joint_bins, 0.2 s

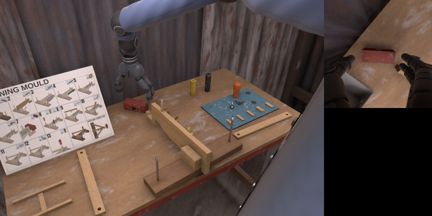R joints 92 17 -126 54 -61 18 -84, 1004 -242 899, 3 -3 -100, -82 -58 0, 126, tips 0 -75 176, 15 73 178, -15 73 179. Torso joints 832. Base. Camera 58 247 1593, 67 -45 -59, -58 -82 -3

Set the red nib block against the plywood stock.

124 127 127 125 131 126 128 211 128 128 128 128 128 128 128 128 128 128 128 128 128
